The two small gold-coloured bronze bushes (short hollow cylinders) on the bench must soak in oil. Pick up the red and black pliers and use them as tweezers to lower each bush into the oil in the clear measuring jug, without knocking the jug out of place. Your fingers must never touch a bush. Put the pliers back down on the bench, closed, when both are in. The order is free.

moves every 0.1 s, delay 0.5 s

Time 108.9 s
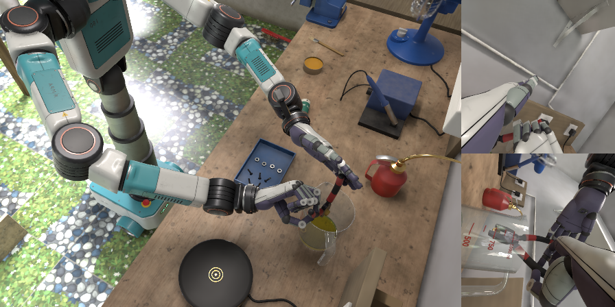C555 R550683335575516436564457564000t521537604i519559603m507532569r492529564l483531556e423657362 L543665349466515407408516536026t555396574i526360593m504350597r482359593l460380580e496664472

R504504504497497504500 L503506505495497504500l502504505
R503503504497498503500 L502504504496498503500l502504505
R502503503497498503500 L501503502497498503500l502504505
L499500500
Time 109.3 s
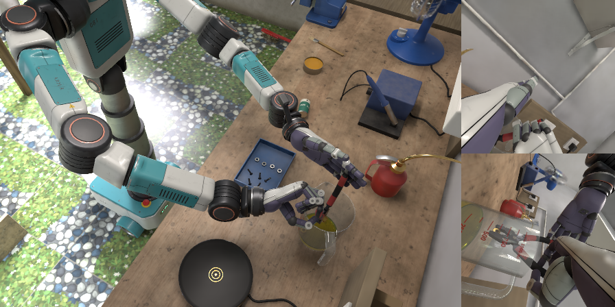C555 R553687337578517440562473573000t521537604i519559604m507532569r492529564l483531556e428653364 L547669352473502404404509527026t555396574i526360593m504350597r482359593l460379580e493671473

L498499500
R501499502
hold
R500499502501501499500 Ll500502503
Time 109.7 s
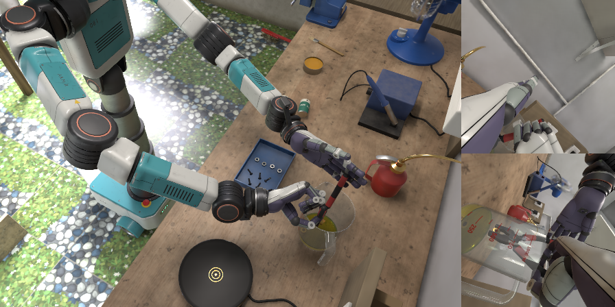C555 R555689338579519442561480577000t521537604i519559604m507532569r492529564l483531556e430651365 L549672354477495403403505523026t555396574i526360593m504350597r482359593l461380582e490676472

R500499502503501497500
R500498501506502495500 L498497500
R500497501510503493500t500519485 L499497501
R499496501512503492500 L500497502l501504505
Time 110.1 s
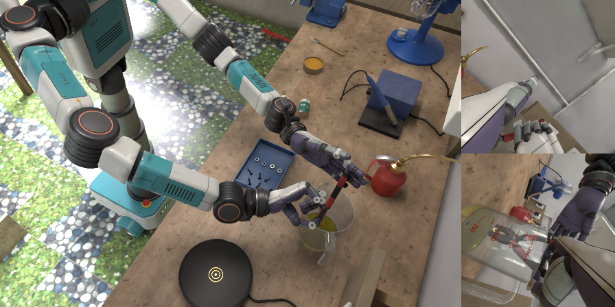C555 R555689338579519442561480577000t521537604i519559604m507532569r492529564l483531556e431650366 L549672354478495403403504522026t555396574i526360593m504350597r482359593l461381582e489676472

R499495501512503491500 L500496502l501504505
R498495501512503491500 L500496503
R500496500510503492500 L502496506l500501501
R501497501508502494500 L505496510l499500499
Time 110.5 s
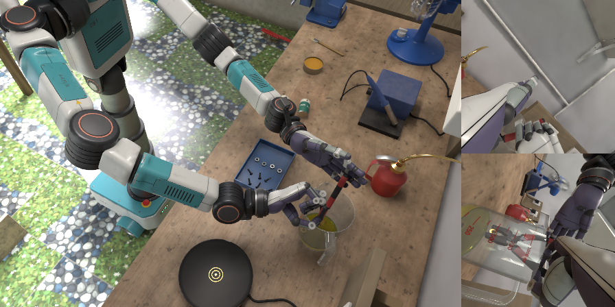C555 R555688338579519442561470573000t519537604i519559604m507532569r492529564l483531556e430653366 L549672354478495403403504522026t555396574i526360593m504350597r482359593l461381583e490676472

L508494515
L509494518l499498498
L507495516l500498497
L505496512
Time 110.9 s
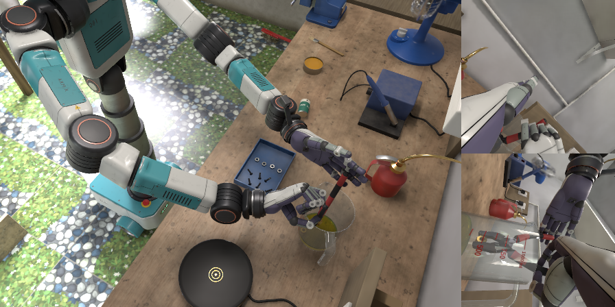C555 R554687338579519442560453565000t517537604i520559604m507532569r492529564l483531556e429657366 L549671355477495403403504522026t555396574i526360593m504350597r482359593l462384586e490676473

L501497506l500498497
R499498500501500499500 Ll500498497
L499499500
hold
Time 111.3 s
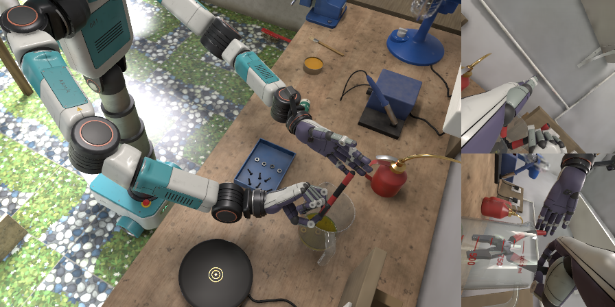C555 R555687338579519442558448562000t516537604i520560604m507532569r492529564l483531556e429658366 L554669362477494403403504522026t555396574i526360593m504350597r482359593l461382584e496676482

hold
hold
hold
R499498500
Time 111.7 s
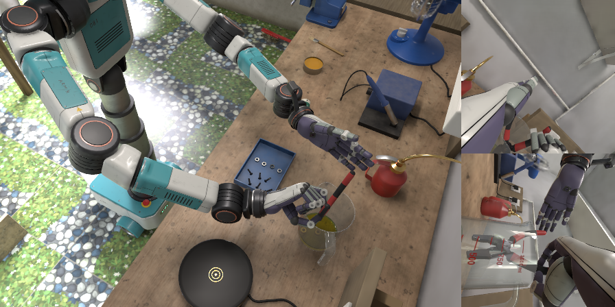C555 R555687338579519442558447562000t516537604i520560604m507532569r492529564l483531556e429659366 L554669363477494403403504523026t555396574i526360593m504350597r482359593l461379581e497676484

Rt506519485
hold
hold
hold
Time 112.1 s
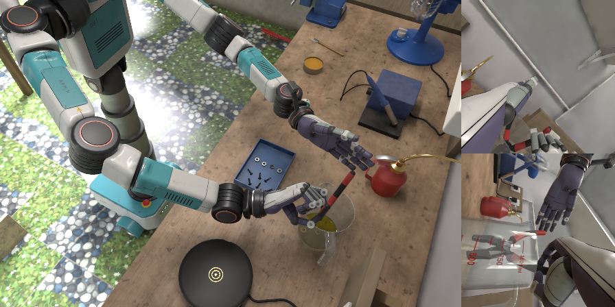C555 R555687338579519442558447562000t516537604i520560604m507532569r492529564l483531556e429659366 L554669363477494403403504523026t555396574i526360593m504350597r482359593l461379580e497676483

R499491502 L499490507
R500484501 L500482512
R501475501 L501476519500501498500
R500470502 L500474524502502497500
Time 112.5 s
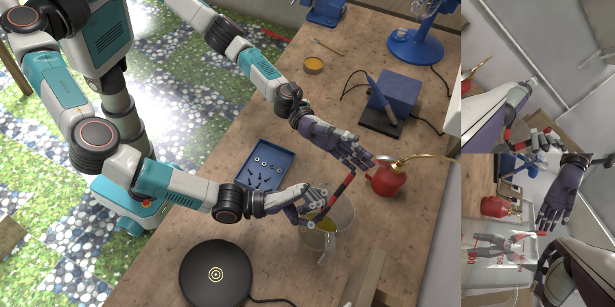C555 R555687338579519442558447562000t516537604i520560604m507532569r492529564l483531556e429658366 L554669363477494403403504522026t555396574i526360593m504350597r482359593l461379580e497676483

R500464502 L499479530505503494500
R501460503 L499487535507505490500
R501457503 L498492538508507488500
R500458503501500499500e493481495 L498493539509507486500
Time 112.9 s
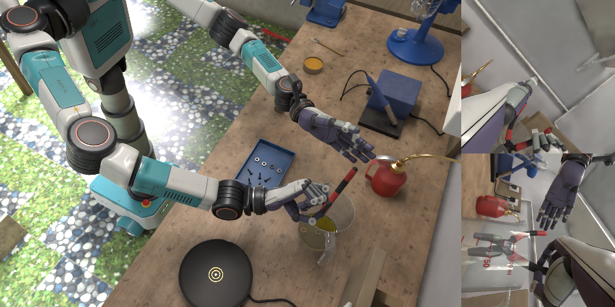C555 R555681338579519442558447562000t516537604i520560604m507532569r492529564l483531556e428656365 L554662368477495403403505523026t555396574i526360593m504350597r482359593l461379580e503672492

R494467502503500497500t506519484e490486494 L498493539510507486500
R488479502507499495500 L497493538510507486500
R482495501511499492500 L497494537509507486500e502489534
R478505501513500489500 L497494537509507486500e499494533
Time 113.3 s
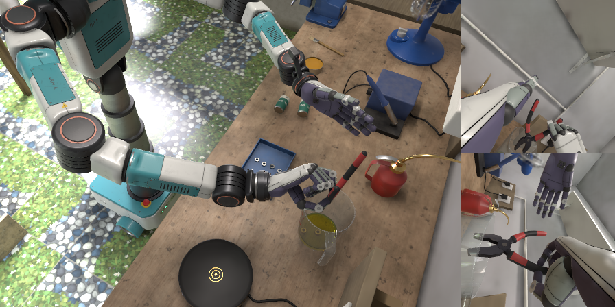C555 R556664339579519442558447562000t516537604i520560604m507532569r492529564l483531556e425649362 L554656383471507405406515530026t555396574i526360593m504350597r482359593l461379580e512660510

R476510501513500489500 L497494538510507486500e498492532
R475508501514499489500 L497493538510507486500e497490530
R475509501514499488500 L497493538509508486500e496490528
R475510501514499488500 L496493537509508486500e494490528
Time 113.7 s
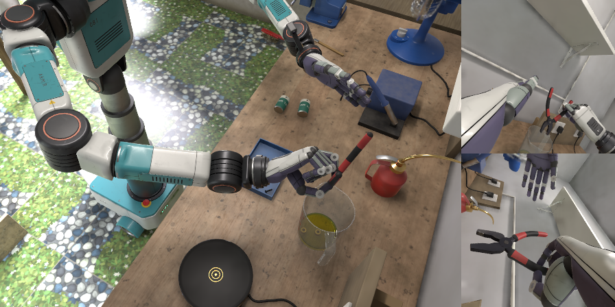C555 R551655340581519444554437556000t518537604i520560605m507532569r492529564l483531556e419646358 L553655400465528411414530543026t555396574i526360593m504350597r482359593l461379580e514652527

R475510501514499489500 L496493537509507487500
R476509501514499489500 L497494537510507487500
R477511502514499489500 L497495537510507487500
R476510502514500489500 L497494536509506487500
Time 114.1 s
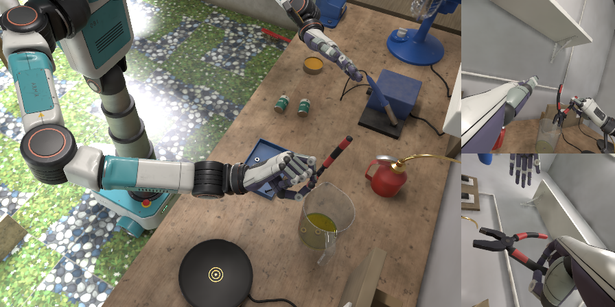C555 R541660340584516448541419541000t518538603i520560605m507532569r492529564l483531556e410654356 L552653417464549420427539556026t555396574i526360593m504350597r482359593l461379580e513648540

R473512504515501491500 L497495530507505489500
R470513506515502493500e481507498 L497496523506504492500
R467516509515504496500 L498498512503503496500
R464517511515505498500 L499499503501501498500
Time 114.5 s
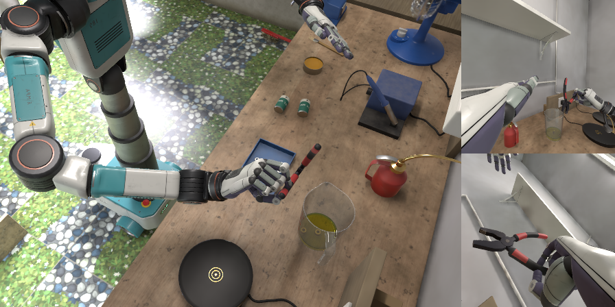C555 R530664340587513453526406523000t518538603i520560605m507532569r492529564l483531556e403660355 L550652434469567432443544569026t555396574i526360593m504350597r482359593l461379580e510644552

R463518512516506499500
R463517512516506499500t505518486i502486492
R463518512516505499500e478500499
R463517512516505499500
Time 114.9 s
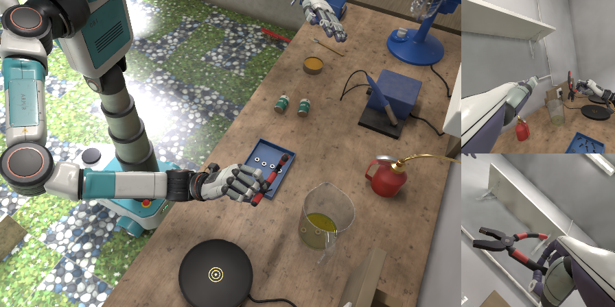C555 R517671343587514453516401500000t518538603i520560605m507532569r492529564l483531556e394664354 L550650444474576440453544576026t555396574i526360593m504350597r482359593l461379580e507642558

R464518512516506500500
R465518512515506500500
R469516512512504501500
R475515510510502502500
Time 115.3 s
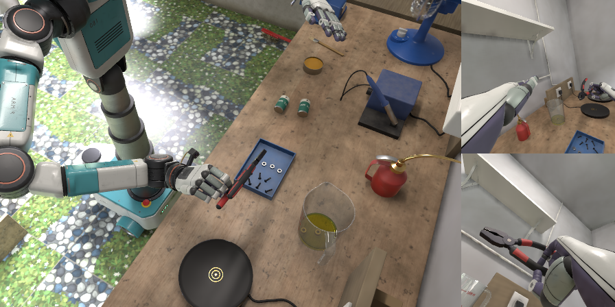C555 R500680348583525450514404475000t519538603i518560605m507532569r492529564l483531556e383666354 L549651444474576440453544576026t555396574i526360593m504350597r482359593l461379580e507642558

R482515507508501504500t502517488i503486490
R487514505505500506500 L500500500
R489513506504499507500
R490513506504499507500t501517489i501484489
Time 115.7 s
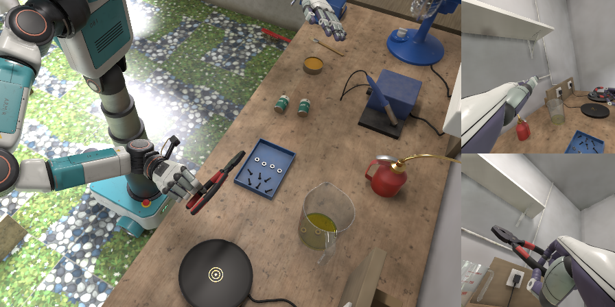C555 R486687353579535451512411455000t521538602i518561606m507532569r492529564l483531556e376667354 L549651445475576440453544576026t555396574i526360593m504350597r482359593l461379580e507642558

R492510505504499505500
R494507504503499504500
R497503503
R499500502
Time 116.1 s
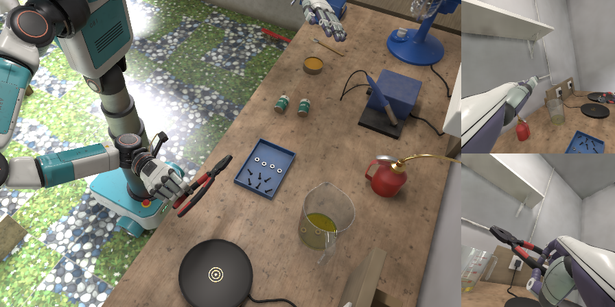C555 R478695356575548455519418445000t521538602i521561606m507532569r492529564l483531556e369666354 L549651444474576440453544576026t555396574i526360593m504350597r482359593l461379580e507642558

hold
R499499500
Ri501484488
R499499500 L500499500
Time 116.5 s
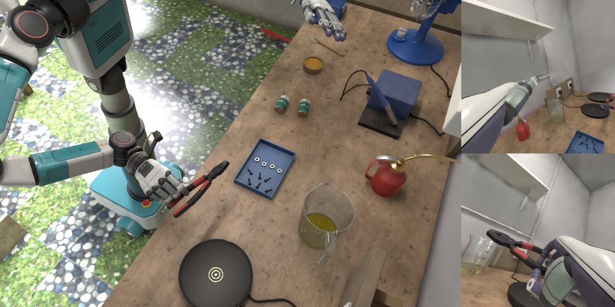C555 R475699357572554458525422442000t521537603i521561606m507532569r492529564l483531556e367665354 L549651444474576440453544576026t555396574i526360593m504350597r482359593l461379580e507642558

R501503501500499502500 L501500501
R500510502500497505500t502517490i503485490
R498517503501494508500e497494499 L500499501
R497524503501492512500e496491498 L500499500
